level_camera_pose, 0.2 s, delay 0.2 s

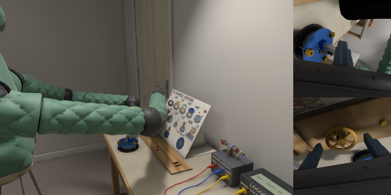R -3 560 1310, -26 96 -10, 34 0 -94, 94. L -88 506 1213, 8 46 -88, 4 -89 -46, 0. Base. Camera 615, -1 26 97, 100 5 0
R499640578474596490534500406094 L478627553508546412504411454000 B500500500

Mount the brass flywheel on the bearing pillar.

R499643577474596490534500406094 L478627553508547412504412454000
